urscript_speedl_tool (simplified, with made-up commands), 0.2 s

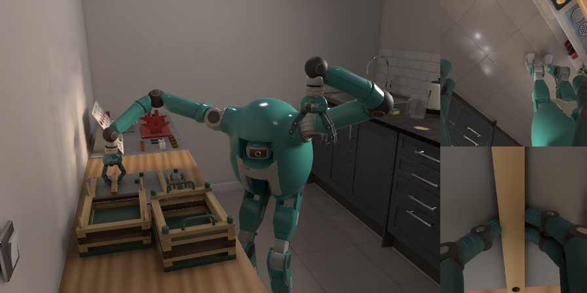R -526 726 1729, -3 100 0, -97 -3 -25, 21, tips 0 -21 145, 12 18 147, -12 18 147. L 305 383 1265, 0 100 0, -88 0 47, 126, tips 0 75 145, 12 -74 147, -12 -74 147. Base. Camera 1552, -1 31 95, 100 2 0

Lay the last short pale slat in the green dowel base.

right: speedl(in_tool([0.001, 0.000, -0.018, 0.00, 0.00, 0.00]), a=5)
right: rq_move(245)
right: set_thumb([0.000, 0.067, -0.041])
right: set_index([0.000, -0.055, -0.026])
right: set_middle([0.000, -0.050, -0.027])
left: speedl(in_tool([0.000, 0.000, 0.000, 0.00, 0.00, 0.00]), a=5)
left: rq_move(0)
left: set_thumb([0.000, 0.000, 0.000])
left: set_index([0.000, 0.000, 0.000])
left: set_middle([0.000, 0.000, 0.000])
set_base([0.000, 0.000, 0.00])
